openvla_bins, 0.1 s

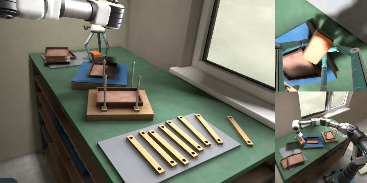R -221 -183 1310, -4 96 27, 81 -12 57, 36, tips 0 -42 199, 6 15 194, -4 14 194. Base. Camera 1290, 8 -89 -44

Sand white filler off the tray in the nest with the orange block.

137 130 128 129 129 128 30 128 128 128 128 128 128 128 128 128 128 128 128
